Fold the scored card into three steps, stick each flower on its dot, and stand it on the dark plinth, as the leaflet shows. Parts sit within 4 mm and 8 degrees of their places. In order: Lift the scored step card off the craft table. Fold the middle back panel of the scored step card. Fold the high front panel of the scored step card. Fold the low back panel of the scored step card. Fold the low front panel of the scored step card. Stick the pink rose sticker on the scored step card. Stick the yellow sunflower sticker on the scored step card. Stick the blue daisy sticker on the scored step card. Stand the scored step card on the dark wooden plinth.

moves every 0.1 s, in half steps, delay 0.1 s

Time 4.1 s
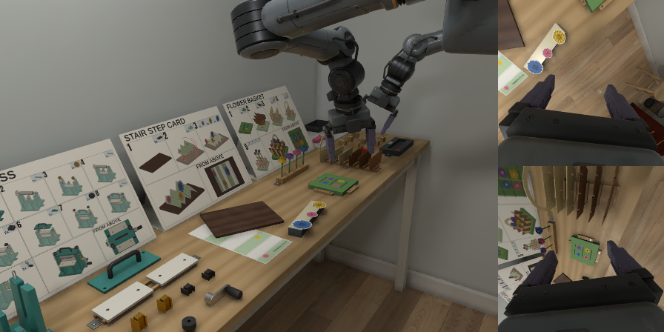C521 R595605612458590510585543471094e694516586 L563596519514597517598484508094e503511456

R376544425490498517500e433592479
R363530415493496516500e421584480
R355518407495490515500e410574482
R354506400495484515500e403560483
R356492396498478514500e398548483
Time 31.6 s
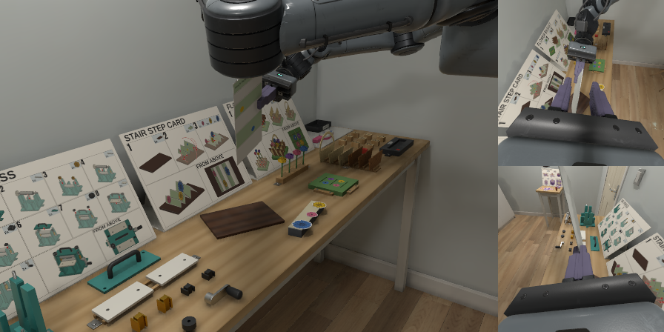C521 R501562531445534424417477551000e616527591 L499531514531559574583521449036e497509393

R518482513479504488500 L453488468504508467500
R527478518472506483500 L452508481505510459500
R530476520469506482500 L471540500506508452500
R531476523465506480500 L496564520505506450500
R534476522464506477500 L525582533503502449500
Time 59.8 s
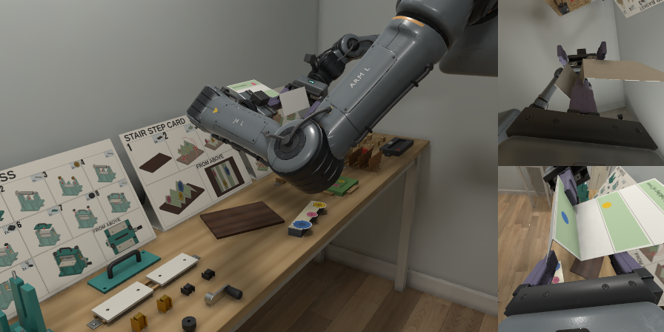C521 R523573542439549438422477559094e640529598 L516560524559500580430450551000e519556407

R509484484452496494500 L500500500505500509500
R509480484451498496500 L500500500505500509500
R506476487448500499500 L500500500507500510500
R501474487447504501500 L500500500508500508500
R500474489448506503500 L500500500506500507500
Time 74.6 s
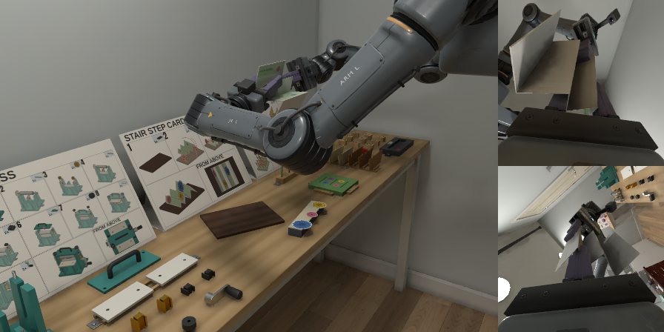C521 R519550547442500419533591476000e635547586 L512546536560464571421483558041e518556427

R497498501
L503500499
hold
hold
R497500503497502497500 L502502501
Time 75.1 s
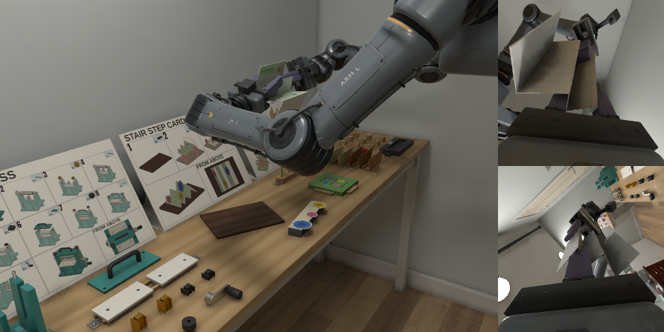C521 R519549547442500418533591477000e635547586 L512545536560464571420482558041e519557426

R497500503494502493500
R497498501492502492500 L499500502
R499500502491502490500 L498500504501502498490
R500500500491502490500
R500500500492500492500 L499500502500500500500
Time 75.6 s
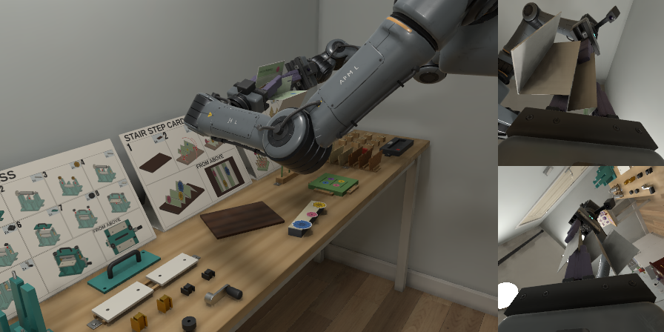C521 R519549547442500419541587471000e634547585 L512546536560463571421483559039e518556427

hold
R499498497498500499500 L497500501500500500490
L499500502
hold
R501500498
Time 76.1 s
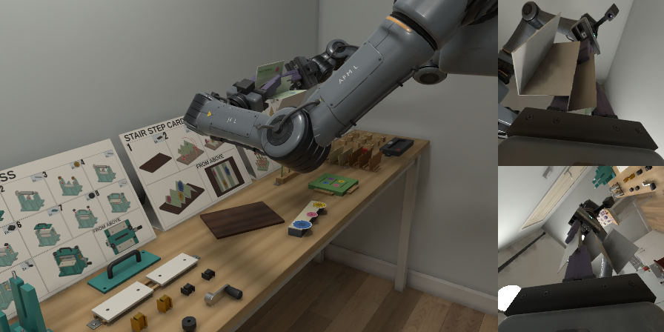C521 R519549547441500419543585469000e635548585 L512546536560463571421483559037e518556427

hold
hold
L500500500500500500520
hold
hold
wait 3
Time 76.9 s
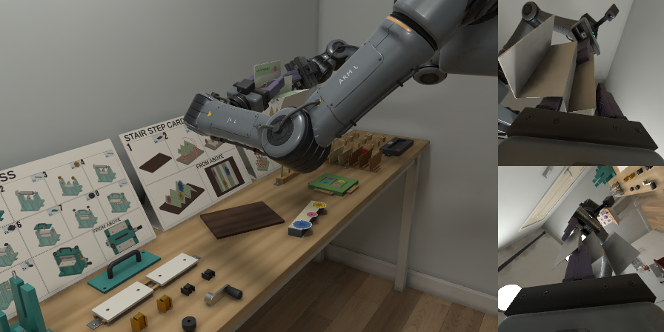C521 R519549547442500419543585469000e634548585 L512546536560463571421483559057e518556427

hold
L501500498
hold
hold
hold
L498494499497498501500
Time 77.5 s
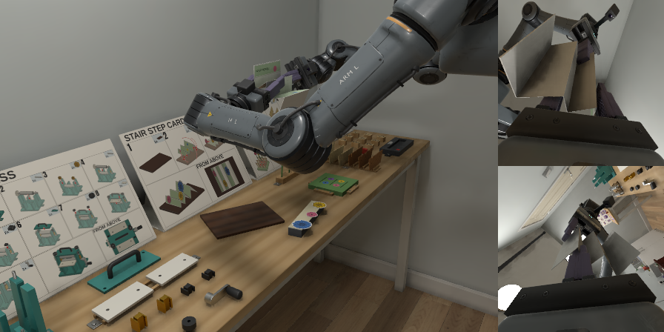C521 R519549547442500419543585469000e634548585 L512546536560463571421483559057e518556427

L495488496490498502500
L492484492483498503500
L490482493478498505500
L488482492475498507500
L486484492475498507500
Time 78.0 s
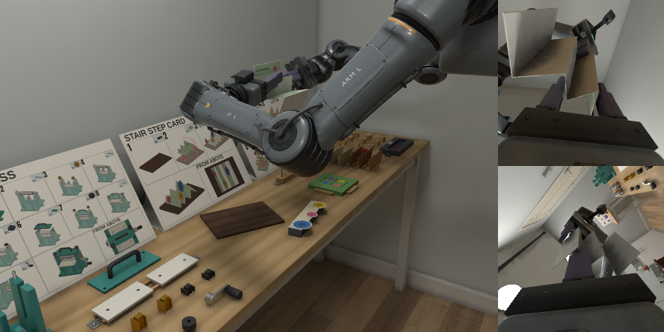C521 R519549547442500419543585469000e634548585 L510542535560476576420489559057e518556423

L484486493478498505500
L482488496478498505500
L483490499481498504500
L483492499483498503500
L487494501486498502500
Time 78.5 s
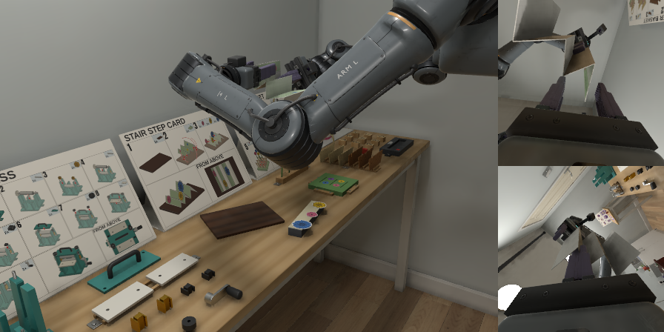C521 R519549547442500419543585469000e634548585 L505539534559495581419497559057e513552420

L488496501490498502500
Le489488495
hold
L500500500
hold
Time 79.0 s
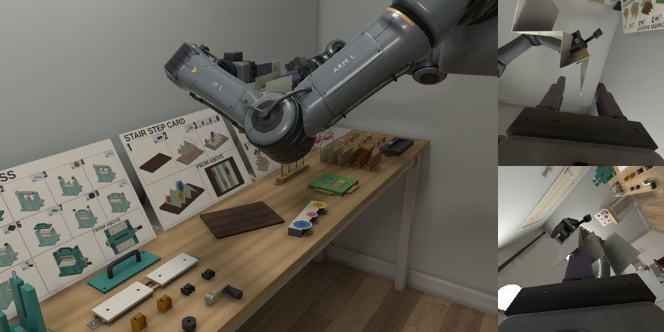C521 R519549547442500419543585469000e634548585 L504538534558501581419500558057e510548420

L500500500500500500460
L500500500500500500460
L500502500500502500460
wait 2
L500500500500500500460
L500500500500500500468
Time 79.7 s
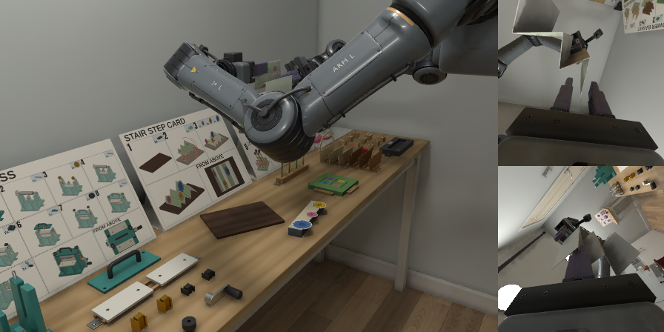C521 R519549547442500419543585469000e634548585 L504538534559501581419500559025e510548420

hold
hold
hold
hold
hold
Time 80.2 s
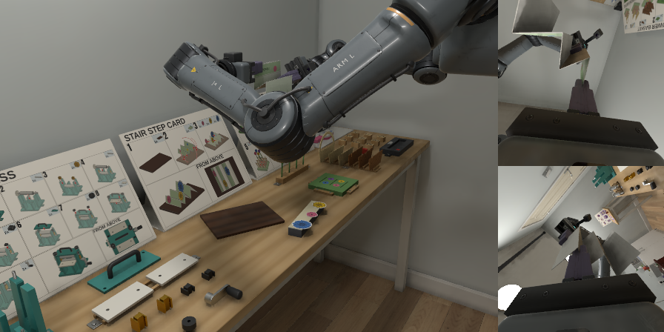C521 R519549547442500419543585469000e634548585 L503538534559501581419500559000e510548420

R500500500500500500508
hold
hold
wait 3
R505500509
R516500523
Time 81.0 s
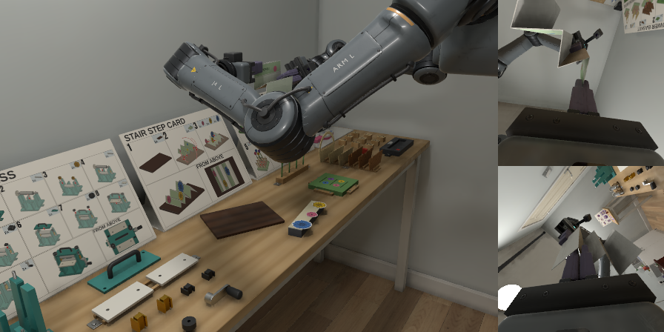C521 R519549547442500419543585469006e634548585 L503538534559501581419500559000e510548420

R523500532
R525500533
R519500526
hold
R501500503
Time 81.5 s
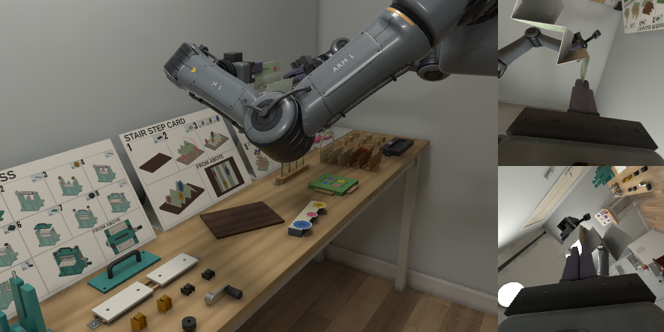C521 R524549554441500419543585469006e639546587 L504538534559501581419500559000e510548420

hold
hold
R499498502496498498533
R497496503492498494500
R494490504487498490500
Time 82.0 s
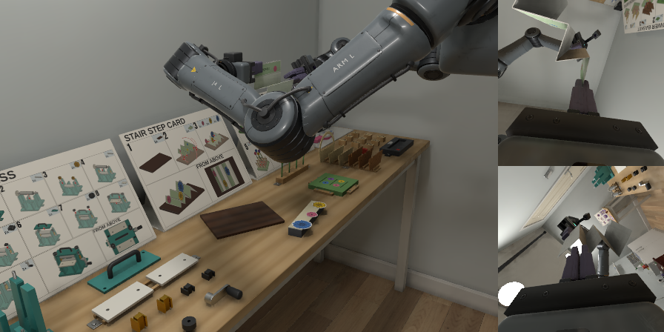C521 R524549555442499419543584468006e638545588 L504538534559501581419500559000e510548420

R495488506482496486500
R494486508481494485500
R492486508479492482500
R492486508478492481500
R492484508479492482500
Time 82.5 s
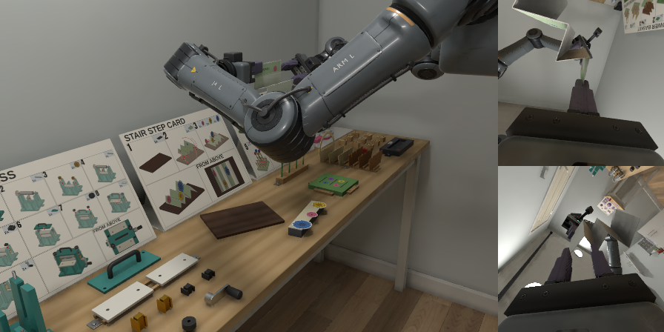C521 R523546556445493417556571458039e633544587 L504538534559501581419500559000e510548420

R491484505481492483500 L500500500
R488486501482494486500
R485488489485494489500
R482490477491496491500
R476490465495498496500
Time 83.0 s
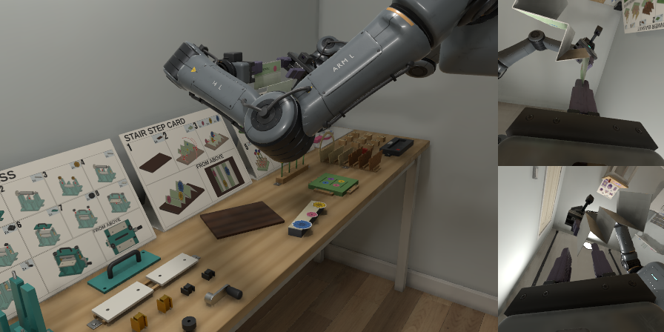C521 R520542557450486415568554451039e626543586 L504538534559501581419500559000e510548420

R474492456 L500500500497500497500
R475492454 L497500501490500487500
R477494459 L497500501483500475500e498498499
R481496470 L498500504475500463500
R487496479 L497500503468500455500e500500504
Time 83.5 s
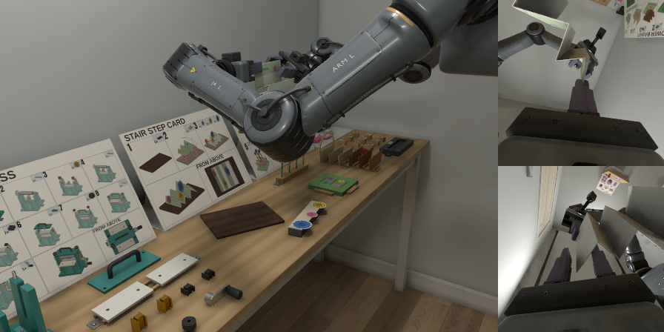C521 R513540546450485415570552450039e621546582 L503538534559500581420512558000e510548420

R493498490 L497502503465500451500e497496501
L497502503463500451500e496494498
R500500500 L499504502464500449500
L501504503464502447500e497496501
L501504503464502447500
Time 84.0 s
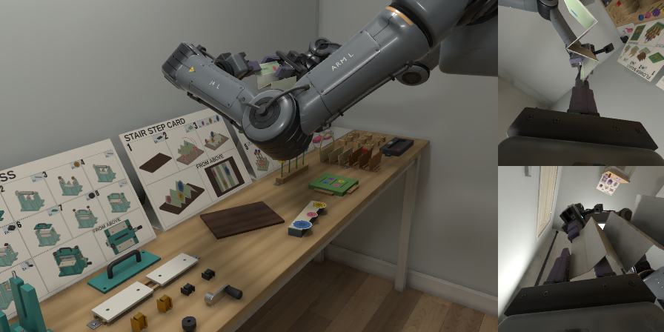C521 R511539542450485415570552450040e620547580 L502539535558501582437564544000e510547421

L500502500464502449500e497496503
L502504501462502448500e496496500
L500504500464502447500
L500504500467502450500e499498506
L502504501468502455500e496494500
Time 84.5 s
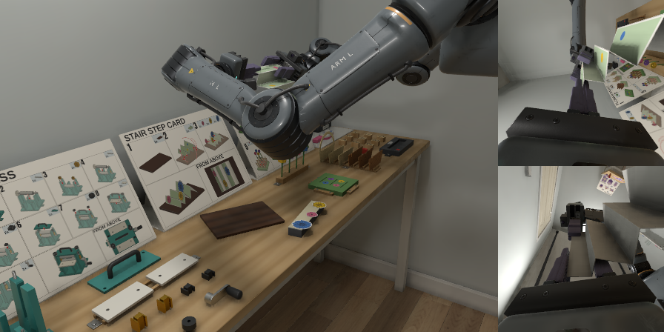C521 R511539542450485415570552450039e620547580 L501540535558500581478596515000e509547421

L501502498476502465500
L501502498485502476500
L500500500492502488500
hold
L500500500500500500500
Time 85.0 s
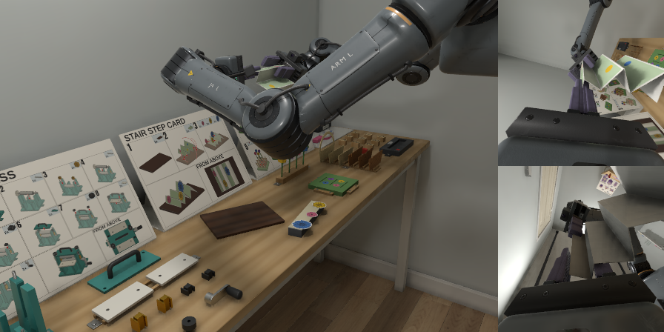C521 R511539543450485415570552450039e620547580 L502541535559500581507600495000e509547422

hold
R500500500500500500461
hold
R499498502
hold
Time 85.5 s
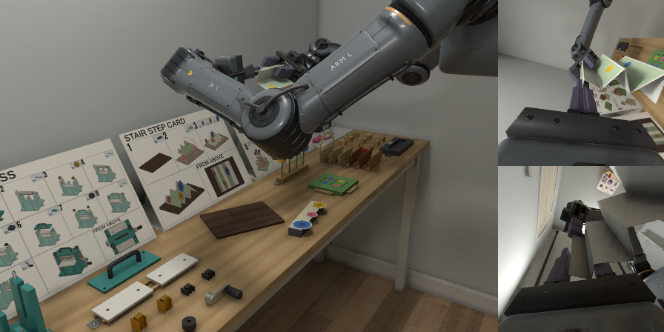C521 R511539543450485415570552450039e620547580 L501541535559500581507600495000e509547422

R500498500
hold
hold
R500498500
R497498501
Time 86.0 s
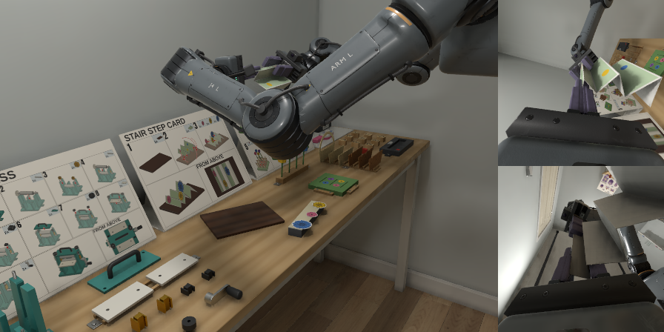C521 R511539543450485415569552450029e620547580 L502541535559499581507600495000e509547422

hold
R497498501
hold
hold
hold
R500498500500500500510
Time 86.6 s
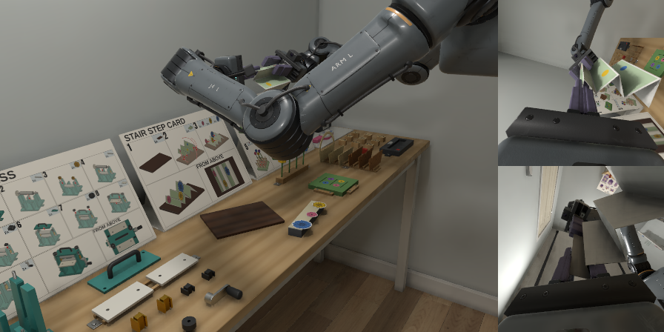C521 R511539543450485415569552450028e620547581 L501540535558499581508600496000e510547422

R500500500500500500506
hold
R500500500
hold
hold
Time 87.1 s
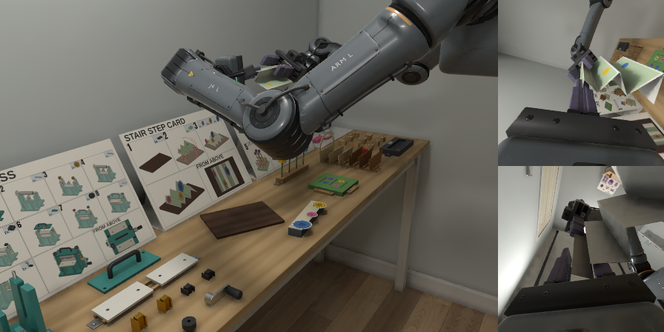C521 R511539543450485415569552450037e620547581 L502541535559499581507600496000e510547422

hold
hold
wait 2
R507502510
R517504525
R526508540
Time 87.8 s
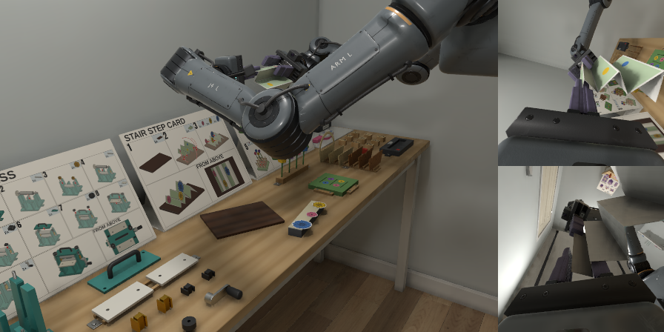C521 R512539545450485415569552450034e620547581 L501541535559500581507600495000e509547422

R528508550
R528508550
R526508544
R519506530
hold
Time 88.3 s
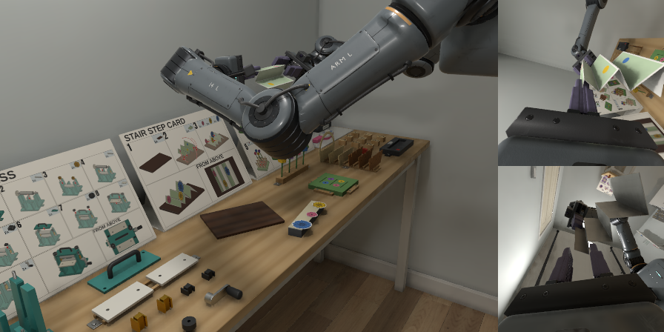C521 R519541557450485415569552450034e625543586 L502541535559500581507600495000e509547422

hold
R501500498
hold
R501508498506500501512 L500506496500498500500
R501522492517500505500 L498516486501496503500
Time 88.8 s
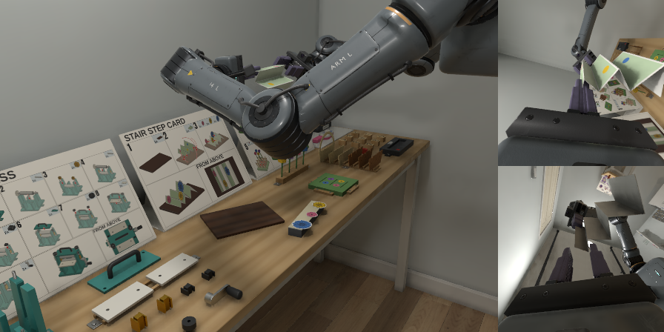C521 R520541558450486415569552450034e626542587 L502541535559500581507600496000e509547422

R507542484532502512500 L496532474499490506500
R511562474547500518500 L494548460499486508500
R514578469559498524500e516494509 L493560451500484511500
R514584469567494527500e517492510 L491564446499482513500
R516588468567488527500 L492566444499480513500
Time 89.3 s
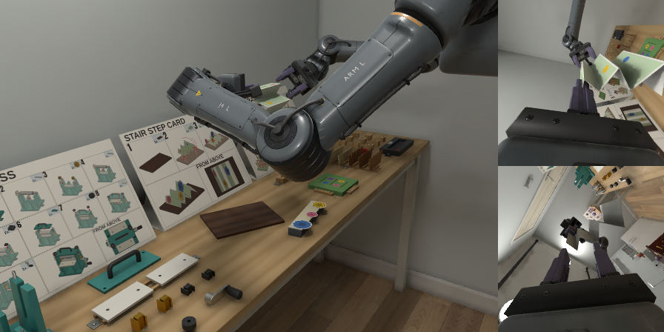C521 R522557552450513414558579479046e629540589 L500553525549504587499600495000e515552410

R516588470567484526500 L490568443499480513500
R516586470566480523500 L490568443497480512500
R517588472566474523500 L490568443497480512500
R518588473565470522500 L492568444497482512500
R519586471563466517500 L490568443496482514500
